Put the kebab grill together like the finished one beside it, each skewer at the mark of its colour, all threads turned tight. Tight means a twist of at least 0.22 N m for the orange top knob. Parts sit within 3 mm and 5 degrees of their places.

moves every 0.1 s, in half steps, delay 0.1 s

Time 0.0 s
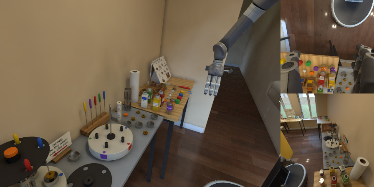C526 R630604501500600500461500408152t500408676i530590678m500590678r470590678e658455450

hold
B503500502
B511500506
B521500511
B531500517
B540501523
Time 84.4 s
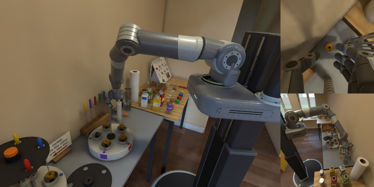C526 R457651504491593535597500526042t500467676i530532678m500532678r470531678e487519412

R500500500i500490500r500490500
Ri500484495r500484495
Ri500484495r500484495
Ri500484494r500484494
Ri500485493r500485493
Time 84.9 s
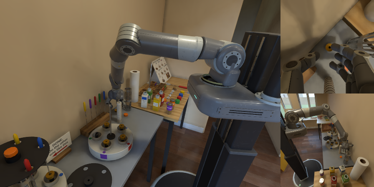C526 R457651504491593534597500526042t500467676i530515674m500532678r470514673e487519412

Ri500485493r500485493
Ri500486492r500486492
Ri500486492r500487492
Ri500487491r500487491
hold
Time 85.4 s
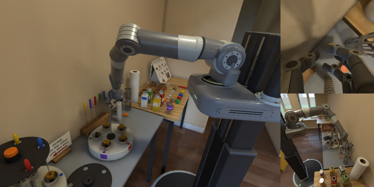C526 R457651504491593534597500526042t500467676i530493662m500532678r470493662e487519412

Ri500495496
hold
R500500503
R502498514
R503500524
R503518527499502502500
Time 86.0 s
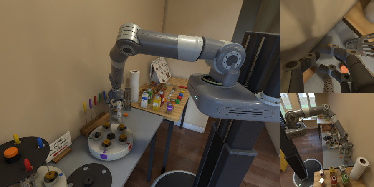C526 R457651506491593535597500526042t500467676i530488658m500532678r470488658e487520414

R503536524
R503546517500500500500
R500544510
R501536506
R500524500
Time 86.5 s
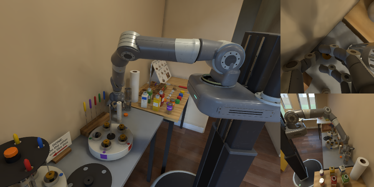C526 R458662511491594534597500525042t500467676i530488658m500532678r470488658e487529420

R500512500
R500504500
hold
hold
Rt500510500m500491500
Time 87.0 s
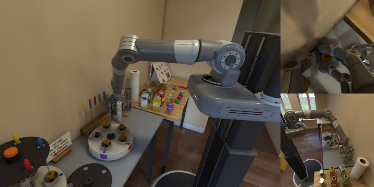C526 R458664511491594534597500525042t500467676i530488658m500532678r470488658e487530421

Rt500515500
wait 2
Rm500493499
Rm500489499
Rm500487498
Rm500486497
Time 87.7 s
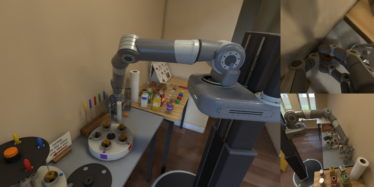C526 R458664511490593534597501525026t500476677i530488658m500526680r470488658e487530421

Rm500484495
hold
hold
R500482500
R501456498
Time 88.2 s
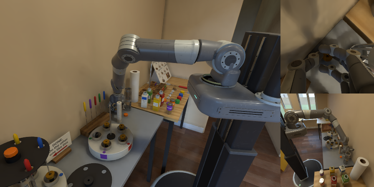C526 R458662511491594534597500525025t500475678i530488658m500524679r470488658e487529420

R500422497
R499396492
R499382484
R497380476
R496378468500502497500
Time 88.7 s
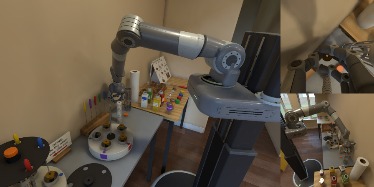C526 R457634507490593534597501526025t500475678i530488658m500523679r470488658e489507411

R497382456500504497500
R496390440m500509502e523440416
R493402431500504500500e527450411
R494442454m500510503
R498482486m500504501
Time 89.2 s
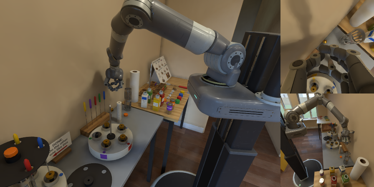C526 R456608493490593535597501523017t500481676i530488658m500521678r470488658e496491392

hold
hold
hold
R505494486498488499500t500497500i500511510m500497500r500512510
R511490478494474498500t500489500i500531517m500505500r500530517
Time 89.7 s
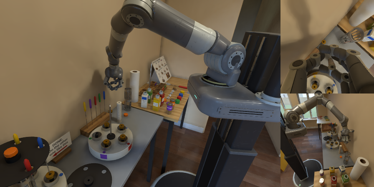C526 R456607492490594534596500527017t500481676i530490660m500522678r470490660e496490392

R516486477491458496500t500485500i500540518m500510500r500541518
R519486477489444495500m500510500
R518486486487436494500i500519505r500519505
R515488493487432491500i500508501
R516490499488432489500r500503500
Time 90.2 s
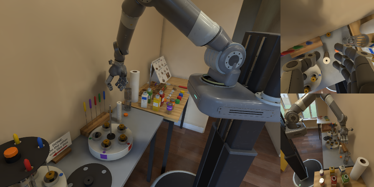C526 R461604487482597517569500572041t500467676i530530678m500531678r470531678e506472408

R513490502489432487500
R511490505492432484500
R511492508494432484500
R513494509496432485500
R512494511496432485500
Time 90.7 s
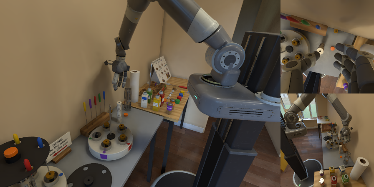C526 R465602488491600501509499600042t500466676i530532678m500532678r470532678e510469422

R511494513499434484500
R511496513503434485500
R509496511506432485500
R509494511506432485500
R508496513508434486500e496502495
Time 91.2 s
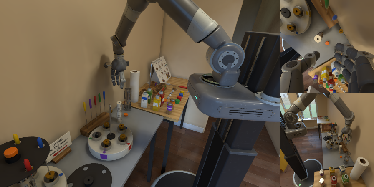C526 R468600491505600503446500584042t500466676i530532678m500532678r470532678e510470427

R508500513511434488500
R507502510513432489500
R505502511513432492500
R504504512515432493500
R504508512515434496500
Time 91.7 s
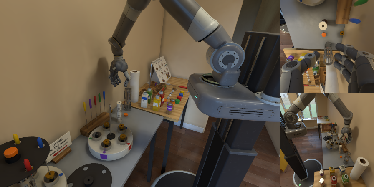C526 R470601496507598519405500533042t500466676i530532678m500532678r470532678e512467425

R500512510516434499500
R499514512516434499500
R496518512516432502500
R494526513515432503500
R487534515515434506500
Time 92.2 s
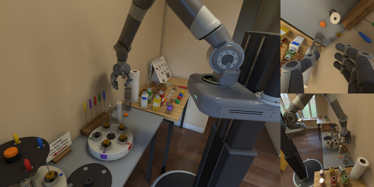C526 R468606499489594533405500467042t500466676i530532678m500532678r470532678e517464430

R480542515514434508500
R470556515513432509500
R461566517511432513500
R458572517508434513500
R460576518505438513500
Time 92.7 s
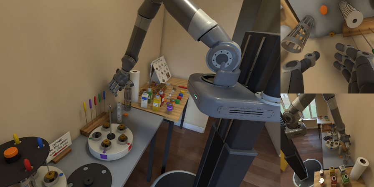C526 R458622503461588527445501417042t500466676i530532678m500532678r470532678e521473454

R471584514504454512500e524584605
R481594509500472510500e501590572
R490602503498486506500e483592544
R499602502e471592524
R503582500e473572510
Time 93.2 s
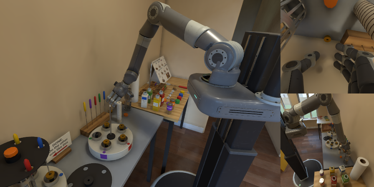C526 R453647505450585517468500405042t500466676i530532678m500532678r470532678e520498472

R503556502502502501500e482548504
R503528502e490526500
R503510500e497510500
Re498500499
hold
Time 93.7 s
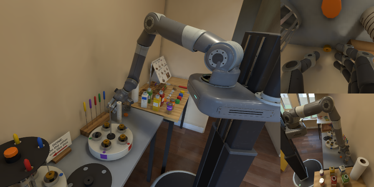C526 R453655505450585518467500405042t500466676i530532678m500532678r470532678e517504473

hold
Ri500491500r500491500
Ri500485496r500485496
Ri500484495r500484495
Ri500484495r500484495
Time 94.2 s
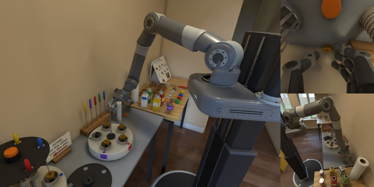C526 R453655505450585518467500405042t500466676i530519675m500532678r470519675e517504472

Ri500485494r500485494
Ri500485493r500485493
Ri500486493r500486493
Ri500486492r500486492
Ri500487491r500487491
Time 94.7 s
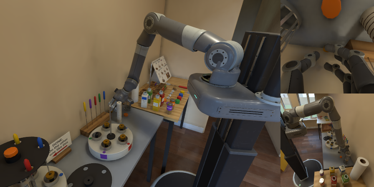C526 R453655505450585518467500405042t500466676i530498666m500532678r470498666e517504472

Rr500487491
Ri500495495r500489491
Rr500492492
Rr500495493
Rr500497494
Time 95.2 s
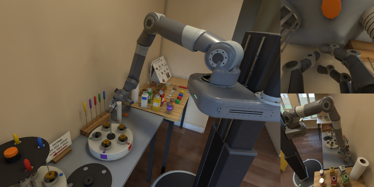C526 R453655505450585518467500405042t500466676i530489658m500532678r470482652e517504472

Ri500499500r500498495
Rr500498495
Rr500498495
Rr500498495
Rr500499495
R497502500
R484510506498500499500
R471520509
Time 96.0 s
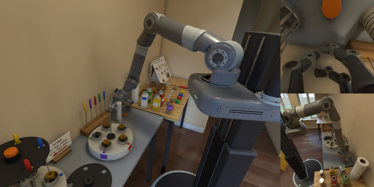C526 R453656505450585517467500405042t500466676i530488658m500532678r470479641e517506473

R474528509
R484530506
R493528503
R498526499
R500514500
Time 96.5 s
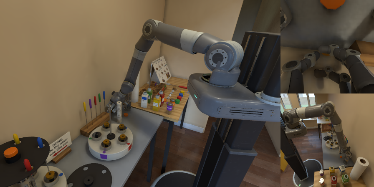C526 R448663507450585517467500405042t500466676i530488658m500532678r470479641e516514474

R500504500
hold
hold
Rt500510500m500491500
Rt500514500
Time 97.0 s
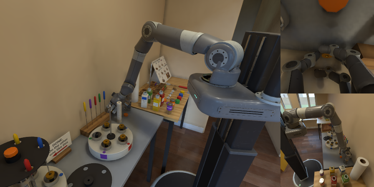C526 R448664507450585517467500405041t500467676i530488658m500531678r470479641e515515473

hold
hold
Rm500496499r500500499
Rm500493498
Rm500491497
Rm500488497r500499500
